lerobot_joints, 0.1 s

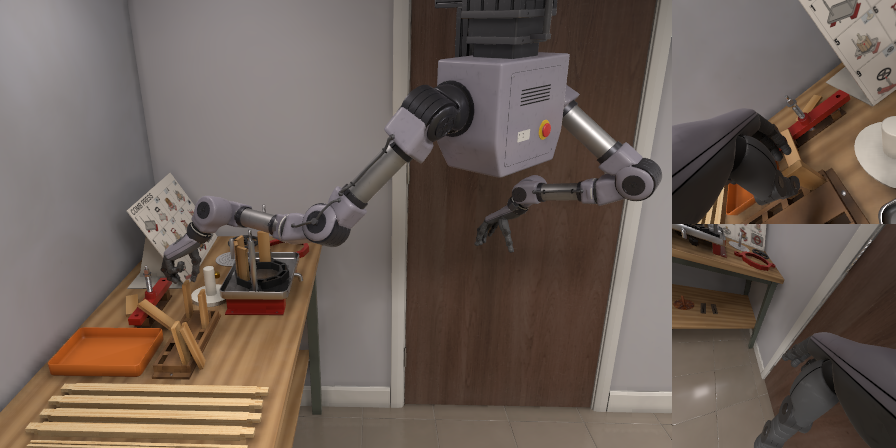R joints -57 12 136 10 -46 9, 161 -270 90, -9 14 -99, 100 2 -9, 96, tips 15 -12 123, 26 105 124, 5 106 125, -16 106 122, -40 102 103. L joints 24 32 63 7 -60 37, 553 611 144, -1 1 -100, -71 -71 0, 30, tips 15 -24 124, 22 -69 126, 5 -69 125, -11 -40 66, -27 -38 59. Torso joints 730. Base. Camera -770 1191 815, 71 -61 -36, -66 -75 -3
{"right_j1.pos": -57.3, "right_j2.pos": 11.5, "right_j3.pos": 136.2, "right_j4.pos": 9.8, "right_j5.pos": -45.6, "right_j6.pos": 8.5, "right_grip.pos": 100, "right_thumb_x.pos": 15.0, "right_thumb_y.pos": -12.1, "right_thumb_z.pos": 123.1, "right_index_x.pos": 25.9, "right_index_y.pos": 105.4, "right_index_z.pos": 124.4, "right_middle_x.pos": 5.0, "right_middle_y.pos": 106.3, "right_middle_z.pos": 125.3, "right_ring_x.pos": -16.1, "right_ring_y.pos": 106.2, "right_ring_z.pos": 121.7, "right_little_x.pos": -39.7, "right_little_y.pos": 102.0, "right_little_z.pos": 103.2, "left_j1.pos": 24.2, "left_j2.pos": 31.6, "left_j3.pos": 63.3, "left_j4.pos": 7.0, "left_j5.pos": -60.5, "left_j6.pos": 36.8, "left_grip.pos": 32, "left_thumb_x.pos": 15.2, "left_thumb_y.pos": -24.0, "left_thumb_z.pos": 124.2, "left_index_x.pos": 22.5, "left_index_y.pos": -69.3, "left_index_z.pos": 125.5, "left_middle_x.pos": 5.0, "left_middle_y.pos": -69.4, "left_middle_z.pos": 124.9, "left_ring_x.pos": -11.3, "left_ring_y.pos": -39.7, "left_ring_z.pos": 66.3, "left_little_x.pos": -27.1, "left_little_y.pos": -38.0, "left_little_z.pos": 59.4, "t1.pos": 730.0, "forward.pos": 0.0, "left.pos": 0.0, "turn_left.pos": 0.0}

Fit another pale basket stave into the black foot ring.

{"right_j1.pos": -57.4, "right_j2.pos": 11.5, "right_j3.pos": 136.2, "right_j4.pos": 9.8, "right_j5.pos": -45.6, "right_j6.pos": 8.5, "right_grip.pos": 100, "right_thumb_x.pos": 15.0, "right_thumb_y.pos": -12.0, "right_thumb_z.pos": 123.1, "right_index_x.pos": 25.9, "right_index_y.pos": 105.4, "right_index_z.pos": 124.4, "right_middle_x.pos": 5.0, "right_middle_y.pos": 106.3, "right_middle_z.pos": 125.3, "right_ring_x.pos": -16.1, "right_ring_y.pos": 106.2, "right_ring_z.pos": 121.8, "right_little_x.pos": -39.7, "right_little_y.pos": 102.0, "right_little_z.pos": 103.2, "left_j1.pos": 24.2, "left_j2.pos": 30.7, "left_j3.pos": 60.1, "left_j4.pos": 6.2, "left_j5.pos": -56.8, "left_j6.pos": 37.1, "left_grip.pos": 24, "left_thumb_x.pos": 15.2, "left_thumb_y.pos": -27.9, "left_thumb_z.pos": 124.2, "left_index_x.pos": 21.5, "left_index_y.pos": -63.4, "left_index_z.pos": 125.5, "left_middle_x.pos": 5.0, "left_middle_y.pos": -65.5, "left_middle_z.pos": 124.9, "left_ring_x.pos": -11.3, "left_ring_y.pos": -39.8, "left_ring_z.pos": 65.8, "left_little_x.pos": -27.5, "left_little_y.pos": -38.1, "left_little_z.pos": 58.9, "t1.pos": 730.0, "forward.pos": 0.0, "left.pos": 0.0, "turn_left.pos": 0.0}
